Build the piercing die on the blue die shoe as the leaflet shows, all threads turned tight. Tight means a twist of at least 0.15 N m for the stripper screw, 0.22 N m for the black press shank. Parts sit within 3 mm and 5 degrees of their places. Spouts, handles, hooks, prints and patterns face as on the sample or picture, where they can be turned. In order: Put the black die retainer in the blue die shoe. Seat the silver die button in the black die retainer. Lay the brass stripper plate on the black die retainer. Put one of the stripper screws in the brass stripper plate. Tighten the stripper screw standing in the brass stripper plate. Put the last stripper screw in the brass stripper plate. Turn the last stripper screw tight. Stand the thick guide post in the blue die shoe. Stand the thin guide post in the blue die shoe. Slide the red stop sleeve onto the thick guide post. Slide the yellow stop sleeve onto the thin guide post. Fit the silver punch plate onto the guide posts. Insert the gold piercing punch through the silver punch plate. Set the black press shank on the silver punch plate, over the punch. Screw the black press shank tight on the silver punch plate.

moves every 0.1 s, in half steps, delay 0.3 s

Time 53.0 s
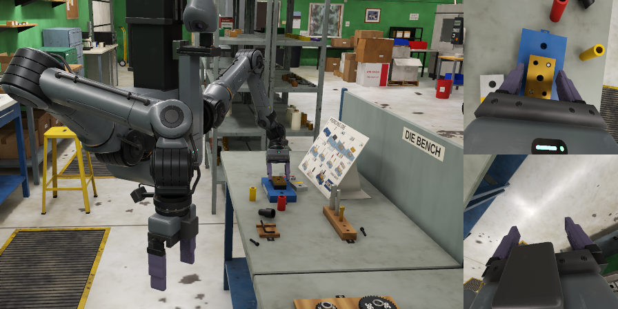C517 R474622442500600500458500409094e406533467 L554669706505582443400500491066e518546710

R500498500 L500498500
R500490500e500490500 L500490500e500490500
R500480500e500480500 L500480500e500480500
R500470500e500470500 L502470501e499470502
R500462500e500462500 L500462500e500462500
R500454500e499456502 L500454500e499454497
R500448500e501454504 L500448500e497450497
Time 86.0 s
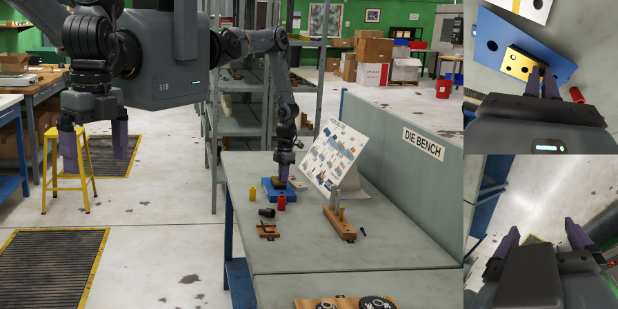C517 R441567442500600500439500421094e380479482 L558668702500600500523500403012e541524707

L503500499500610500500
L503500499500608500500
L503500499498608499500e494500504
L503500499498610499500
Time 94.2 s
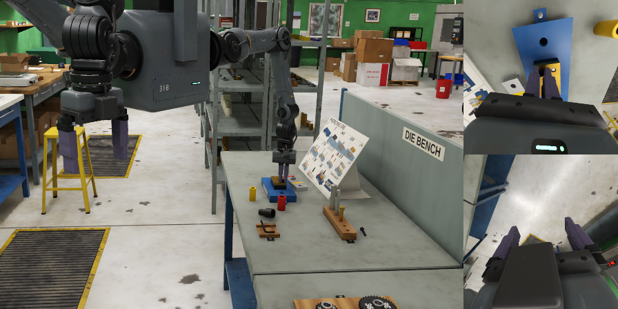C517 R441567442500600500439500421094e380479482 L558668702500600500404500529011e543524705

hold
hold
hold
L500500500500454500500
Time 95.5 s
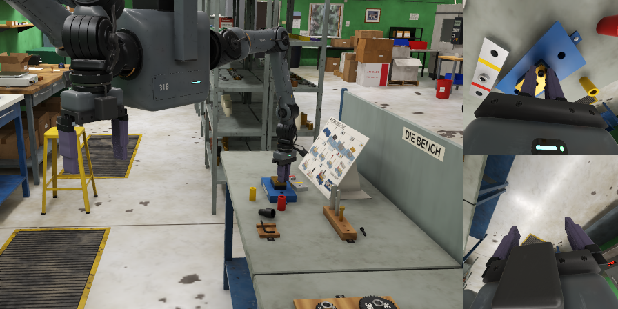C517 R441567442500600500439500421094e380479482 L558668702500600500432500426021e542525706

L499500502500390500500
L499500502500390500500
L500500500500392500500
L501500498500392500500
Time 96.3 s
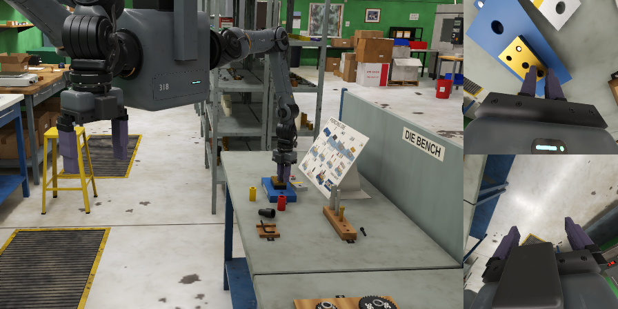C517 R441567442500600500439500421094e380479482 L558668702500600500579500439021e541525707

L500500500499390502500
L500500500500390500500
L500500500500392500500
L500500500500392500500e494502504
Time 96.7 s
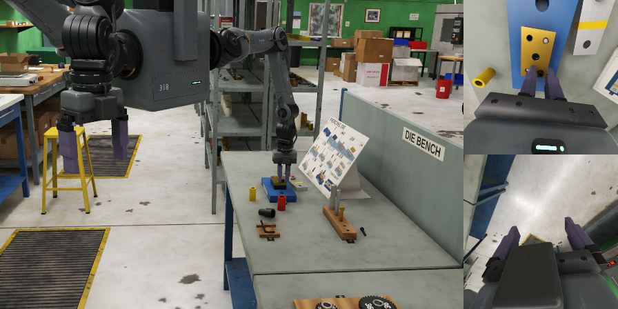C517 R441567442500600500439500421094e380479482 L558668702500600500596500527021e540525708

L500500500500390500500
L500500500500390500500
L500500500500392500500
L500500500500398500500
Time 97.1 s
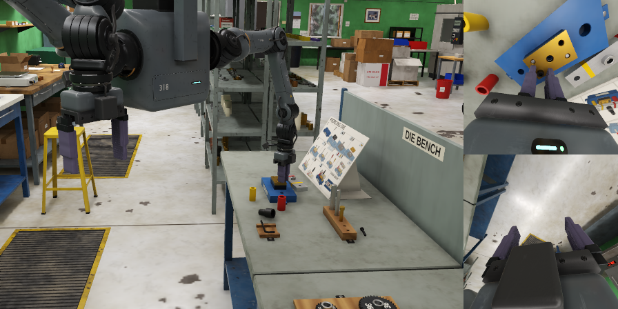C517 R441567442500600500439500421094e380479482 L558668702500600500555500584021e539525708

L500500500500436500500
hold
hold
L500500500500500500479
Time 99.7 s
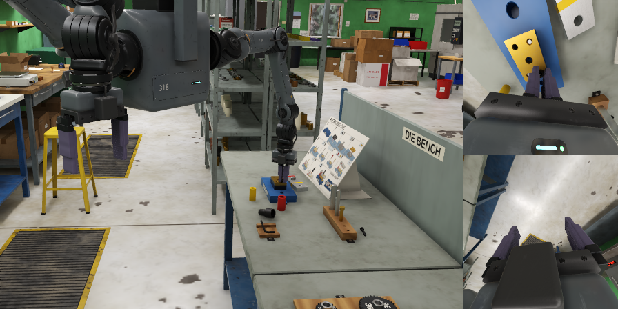C517 R441567442500600500439500421094e380479482 L558668702500600500587500452011e541525707

L502500501500608500500
L502500501500610500500
L503500499500610500500e497504503
L503500499500610500500
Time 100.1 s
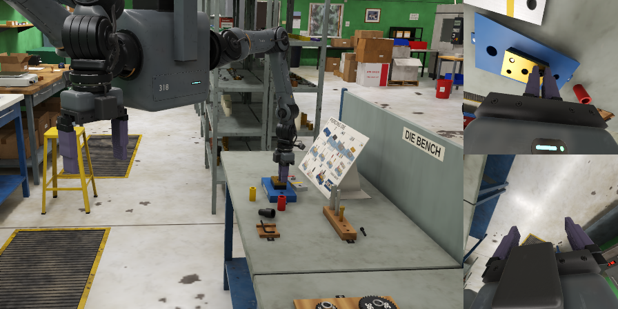C517 R441567442500600500439500421094e380479482 L558669702500600500524500403011e541525706

L503500499500608500500
L503500499500608500500
L503500499500610500500
L501500498498610499500
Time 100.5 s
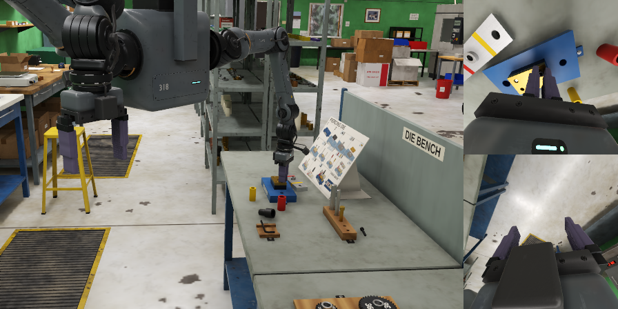C517 R441567442500600500439500421094e380479482 L558669702500600500444500417011e541525707

L501500498498610499500
L501500498500602500510
L501500498500562500500
L501500498500522500500
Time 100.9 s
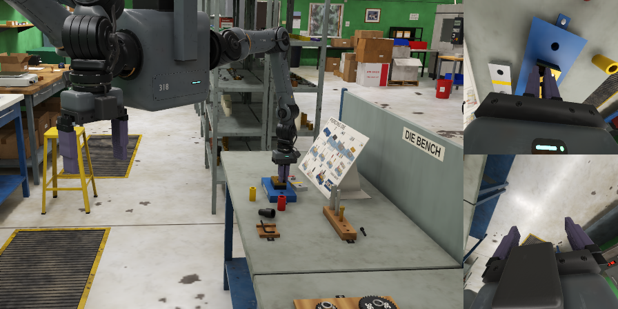C517 R441567442500600500439500421094e380479482 L558669702500600500401500485011e542525706

hold
hold
hold
hold
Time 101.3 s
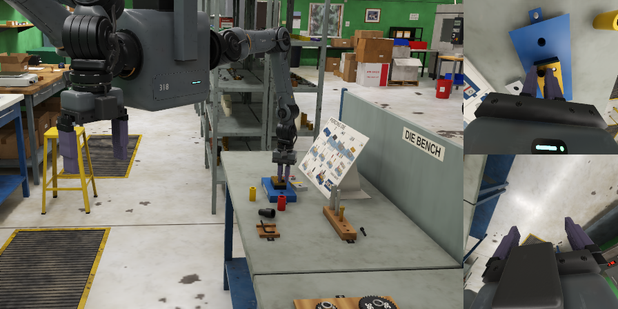C517 R441567442500600500439500421094e380479482 L558669702500600500406500533021e543525706

L500500500500454500500
L500500500500408500500
L500500500500392500500
L500500500500392500500
L500500500500390500500
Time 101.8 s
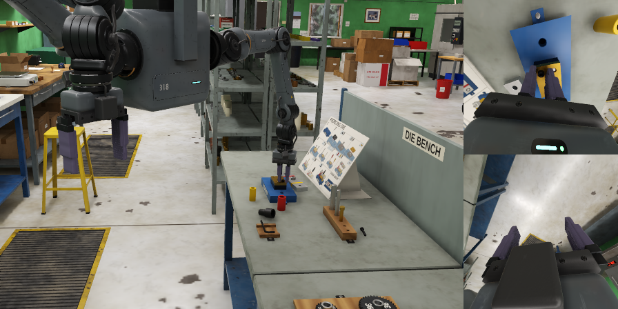C517 R441567442500600500439500421094e380479482 L558669702500600500402500520021e543525706

L500500500500390500500
L500500500500390500500
L499500502500392500500e494502504
L499500502500392500500
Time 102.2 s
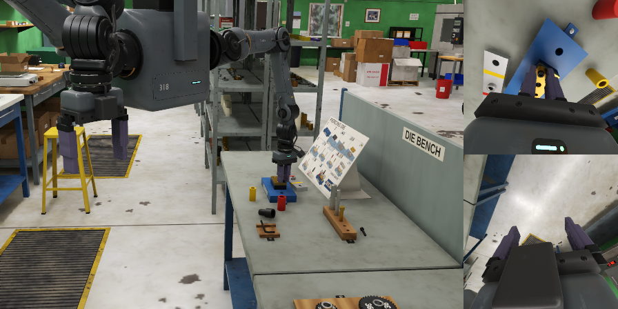C517 R441567442500600500439500421094e380479482 L558669702500600500419500442021e542525706

L500500500500390500500
L500500500500390500500
L501500498500392500500
L500500500500392500500
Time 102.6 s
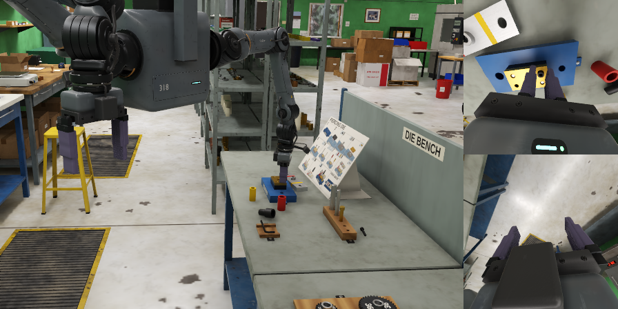C517 R441567442500600500439500421094e380479482 L558669702500600500488500401021e541525706

L499500502502390501500
L500500500502390501500
L501500498500392500500e494502504
L500500500500392500500
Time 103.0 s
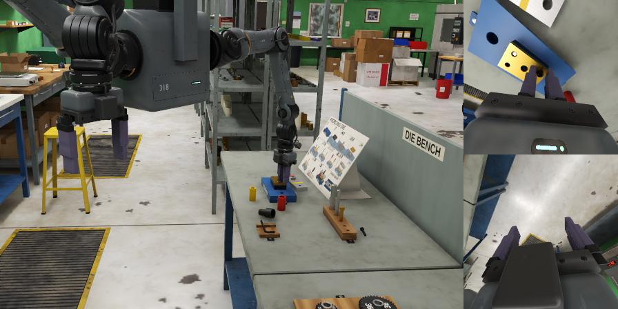C517 R441567442500600500439500421094e380479482 L558669702500600500565500424021e541525707

L500500500500390500500
L500500500500390500500
L500500500500392500500
L500500500500392500500
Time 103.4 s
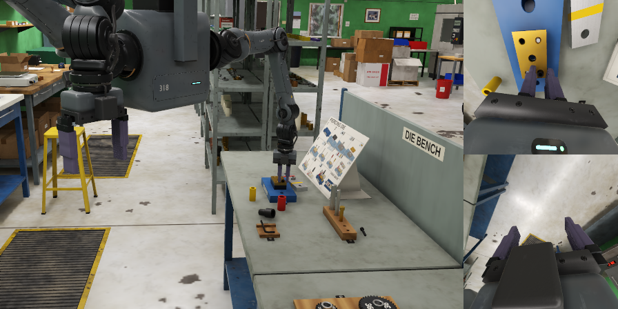C517 R441567442500600500439500421094e380479482 L558669702500600500600500506021e540525707

L500500500500390500500
L498500499500390500500e491504508
L500500500500392500500
L500500500500392500500
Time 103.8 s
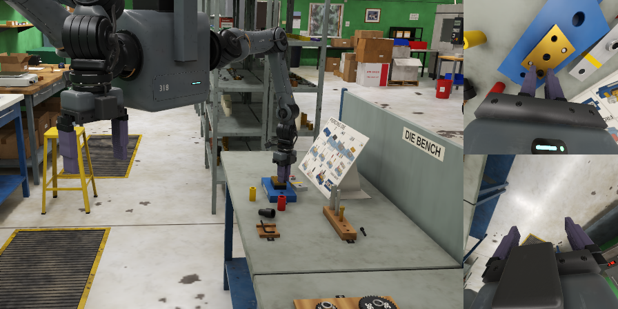C517 R441567442500600500439500421094e380479482 L558669702500600500563500578021e540526708

L500500500500398500500
L500500500500436500500
L500500500500478500500
hold
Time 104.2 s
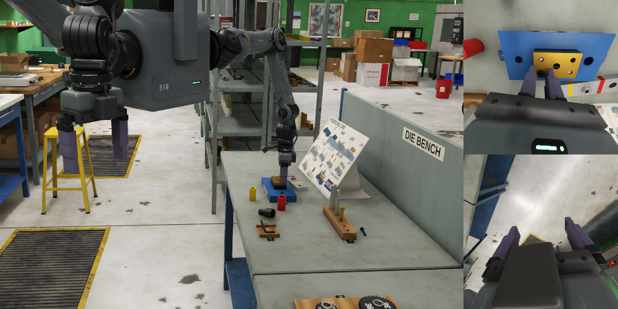C517 R441567442500600500439500421094e380479482 L558669702500600500486500599021e539526709

L500500500500500500479
hold
hold
hold
hold
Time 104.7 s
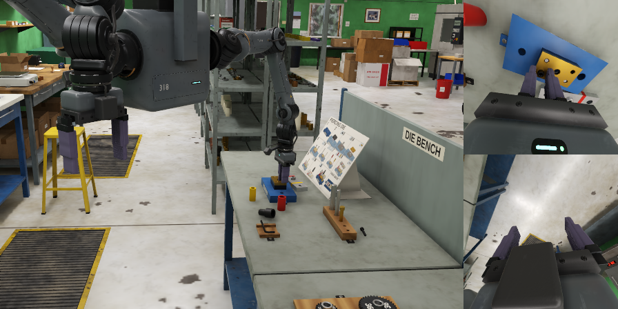C517 R441567442500600500439500421094e380479482 L558669702500600500468500595021e538526709

hold
L500500500500508500500
L500500500500546500500
L500500500500586500500
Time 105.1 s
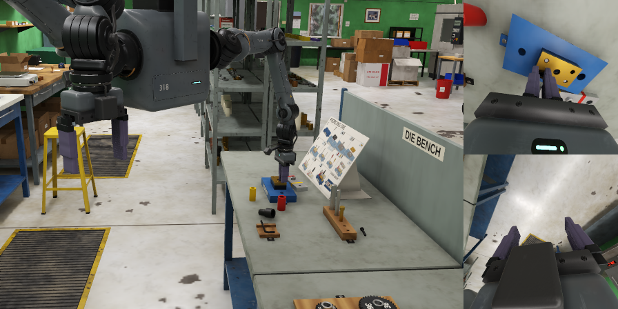C517 R441567442500600500439500421094e380479482 L558669702500600500468500595012e538526709

L500500500500606500500
L500500500500608500500
L500500500500608500500
L500500500500610500500
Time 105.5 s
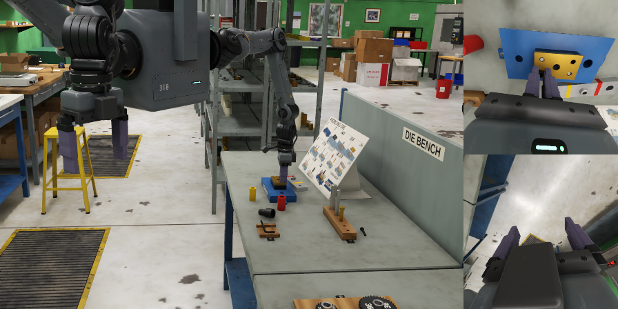C517 R441567442500600500439500421094e380479482 L558669702500600500511500599012e539526708

L500500500500610500500
L500500500500610500500
L500500500500608500500
L500500500500608500500
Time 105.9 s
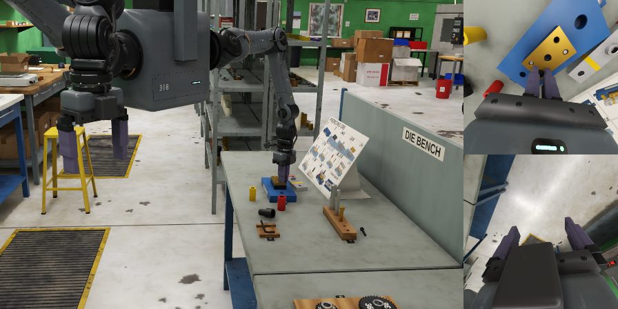C517 R441567442500600500439500421094e380479482 L558669702500600500586500550012e540525707

L500500500500610500500e497504503
L500500500500610500500
L502500501500608500500
L502500501500608500500
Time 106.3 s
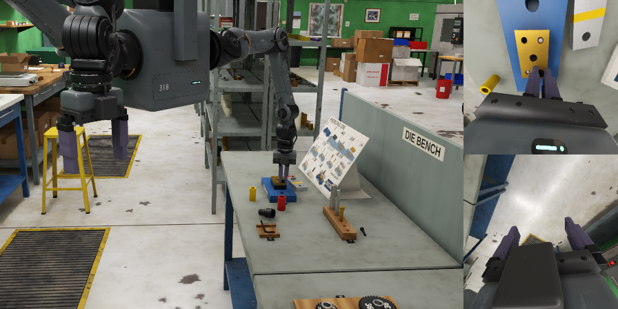C517 R441567442500600500439500421094e380479482 L558669702500600500598500481012e541525707

L502500501500610500500
L502500501500610500500
L502500501500608500500
L502500501500610500500
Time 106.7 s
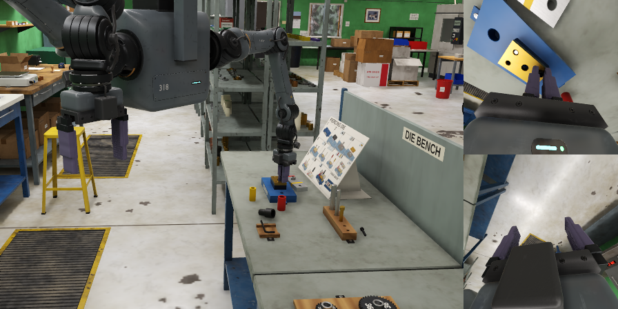C517 R441567442500600500439500421094e380479482 L558669702500600500543500410012e541525707

L502500501500610500500
L500500500500610500500
L500500500500610500500
L500500500500610500500
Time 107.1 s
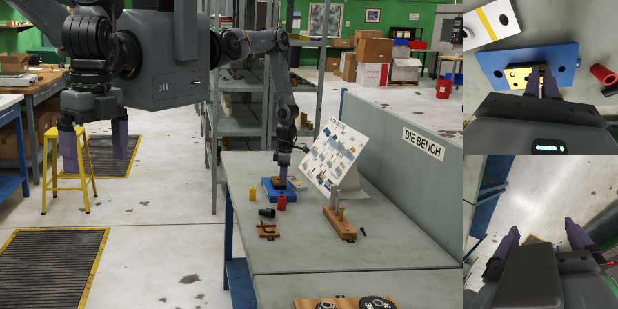C517 R441567442500600500439500421094e380479482 L558669702500600500473500404012e542525706

L500500500500612500500
L500500500500612500500
L500500500500610500500
L500500500500602500500
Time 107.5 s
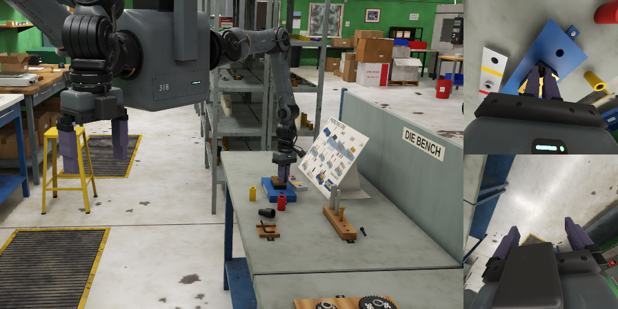C517 R441567442500600500439500421094e380479482 L558669702500600500411500455012e542525706

L502500501500564500500
L502500501500524500500
hold
hold
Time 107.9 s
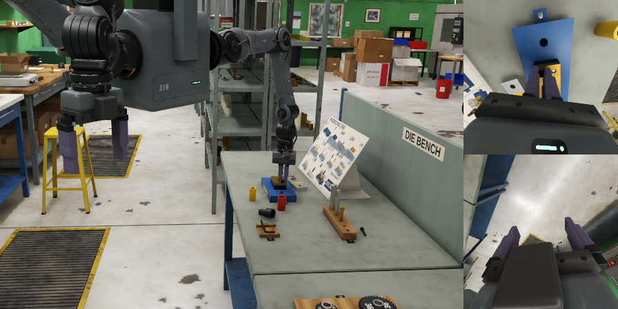C517 R441567442500600500439500421094e380479482 L558669702500600500404500528012e543525705

L500500500500502500515
hold
hold
hold
hold
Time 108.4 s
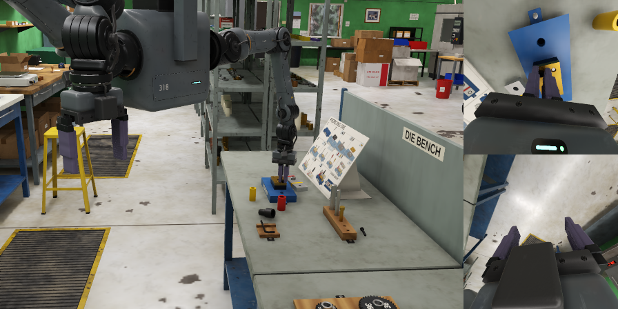C517 R441567442500600500439500421094e380479482 L558669702500600500405500533013e543525705

hold
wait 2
L500488500500498500500e492490506
L502476501500494500503e487480508
L504468499500486500500
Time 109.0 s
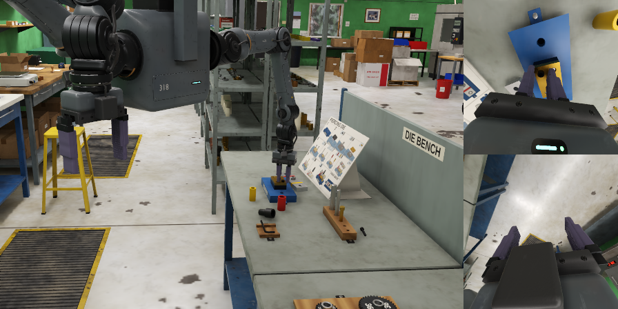C517 R441567442500600500439500421094e380479482 L558669702500600500406500533027e543525705

L504466495502476501500
L509464486503470499500
L515464480503466499500
L520468477502462501500
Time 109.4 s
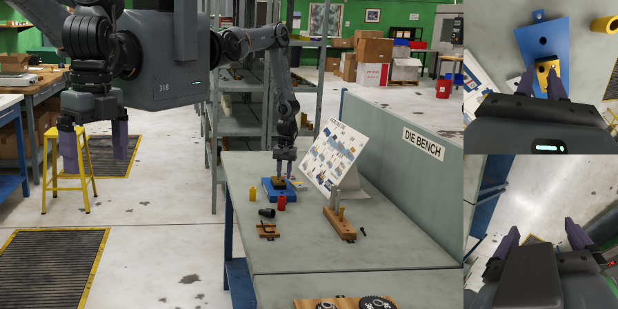C517 R441567442500600500439500421094e380479482 L558662702500600501403499523030e540519707

L522474472502462501500
L524478468502464501500
L526482467502464501500
L529488465502464501500
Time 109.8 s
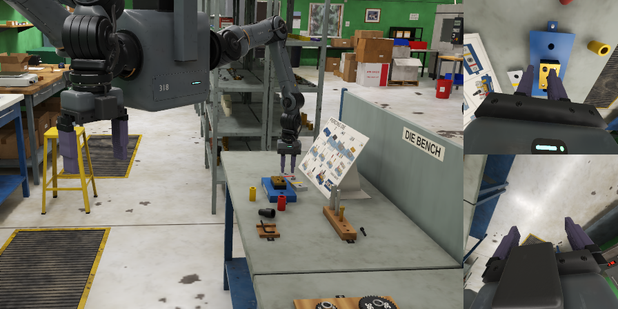C517 R441567442500600500439500421094e380479482 L562656697500600502400500499030e539516707

L527490465502464501500
L527492465504462501500
L527494463504462501500
L529494463502464501500
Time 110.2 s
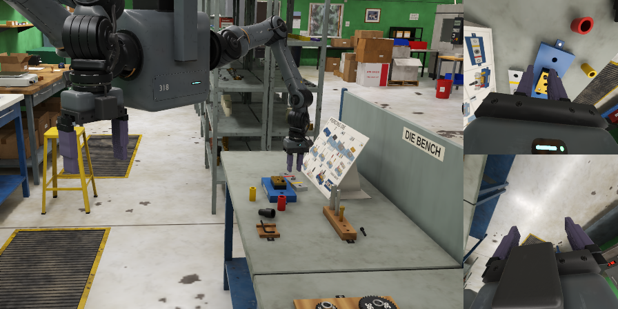C517 R441567442500600500439500421094e380479482 L567653690498600504404500472030e539516707

L529492463502464501500
L527492465502464501500
L527494463501464503500
L527494465501462503500
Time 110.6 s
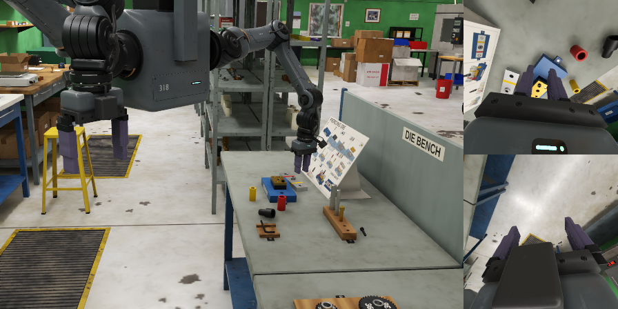C517 R441567442500600500439500421094e380479482 L574651682497600505416500446030e541520706

L527492463501462503500
L527492463501464503500
L527494463503464503500
L527494463503464503500
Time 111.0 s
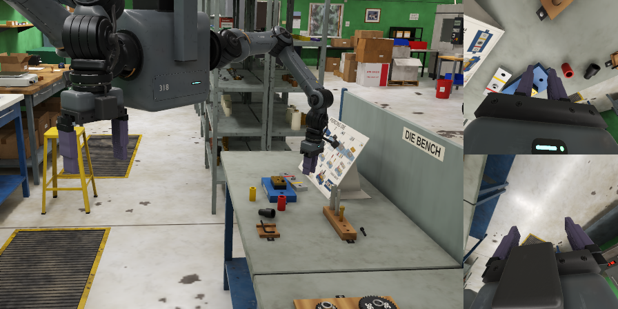C517 R441567442500600500439500421094e380479482 L580649674494600505435499424030e544526704

L527494463501464503500
L527492465502464501500
L527492465501464503500
L527494463499464502500
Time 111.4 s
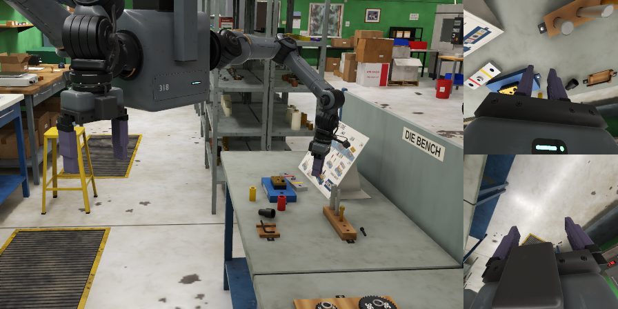C517 R441567442500600500439500421094e380479482 L586648666490599504458499409030e548532701

L528496461499464502500
L528496461501464503500
L528494461501464503500
L527496463499462502500
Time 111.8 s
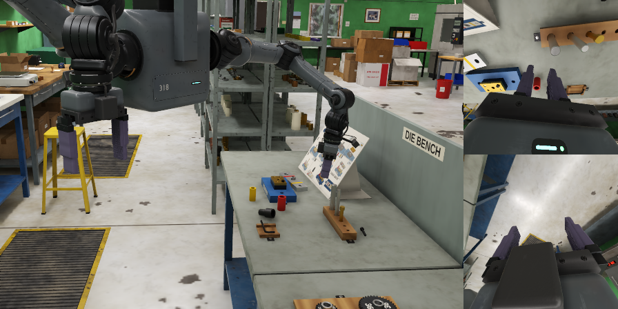C517 R441567442500600500439500421094e380479482 L592646658488599501485499401030e552538697

L527498463499462502500
L527500463501464503500
L528500461499464502500
L527502463499464504500e519516468
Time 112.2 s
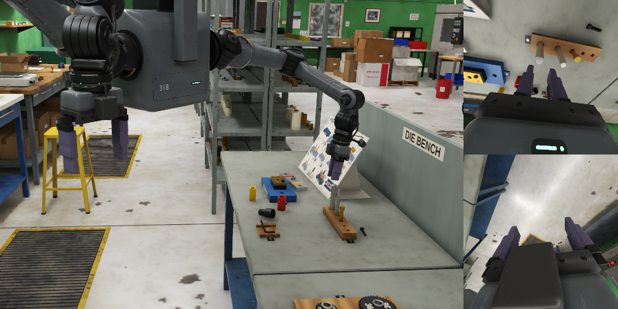C517 R441567442500600500439500421094e380479482 L599645649486599497517500401030e557545691

L529504463499464504500
L531506460499464502500
L527510463499464502500
L527512463497464501500
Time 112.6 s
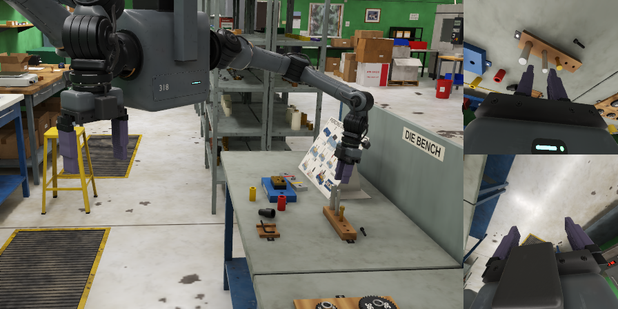C517 R441567442500600500439500421094e380479482 L604645641485599493540500409030e560548686

L527514463497464501500
L527518465499462502500
L526522467499462502500
L523526470497464501500
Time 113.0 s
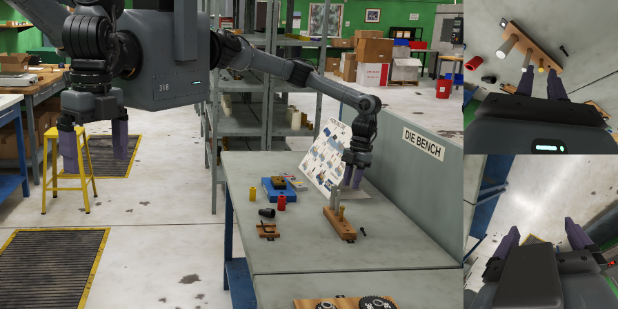C517 R441567442500600500439500421094e380479482 L611648633486598488564500423030e563553678

L522530472498464499500
L519534475498464499500
L518538479497464501500
L514542484497464501500
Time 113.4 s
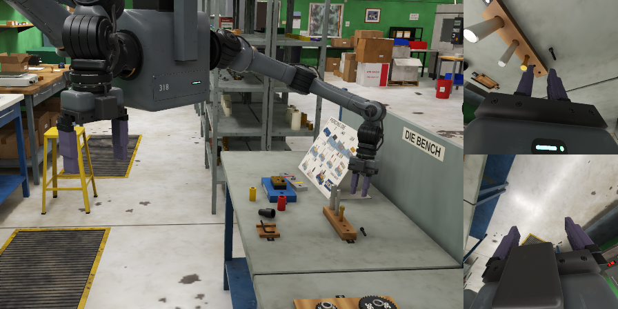C517 R441567442500600500439500421094e380479482 L616653626489598483583500444030e565558671

L511542485498462499500
L508544490498462499500
L506544494497464501500
L505542497497468501500
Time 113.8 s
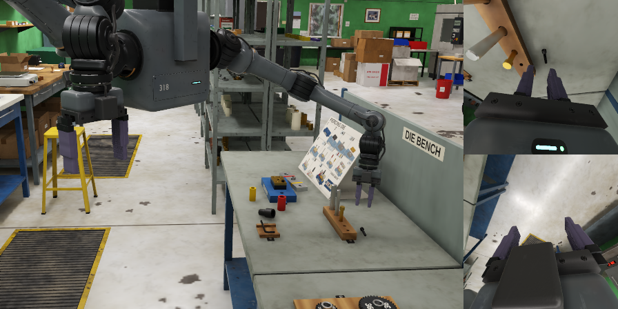C517 R441567442500600500439500421094e380479482 L620663621494598479596500473030e564564665

L503536497498472499500
L503526499499480497500
L502516501498488499500
L500506500500494500500
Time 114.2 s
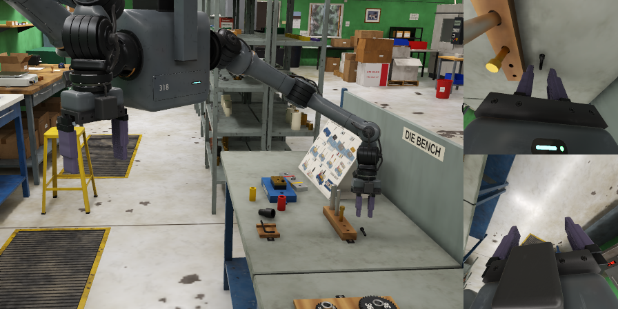C517 R441567442500600500439500421094e380479482 L621671620498597476600501495030e563568663

hold
L500500500
hold
hold
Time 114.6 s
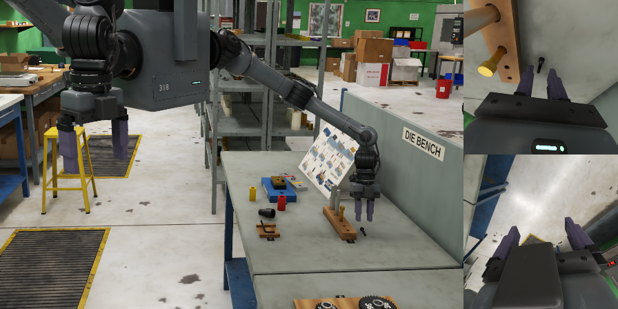C517 R441567442500600500439500421094e380479482 L621674620501597476600500504030e562571663

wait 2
L500510500
L500520500500502500500
L499530497500504500500
L500536500500504500500
L500532500
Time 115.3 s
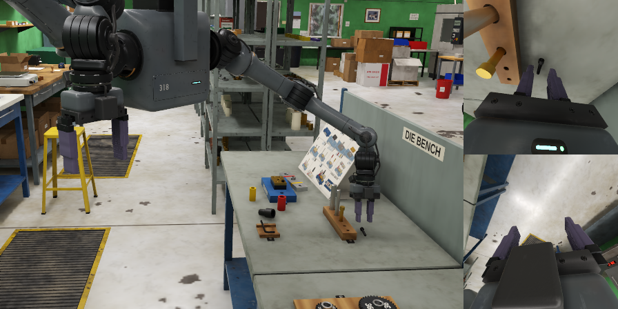C517 R441567442500600500439500421094e380479482 L621675620501597476600500504030e562571663

L500520500
L500510500
hold
L500500500
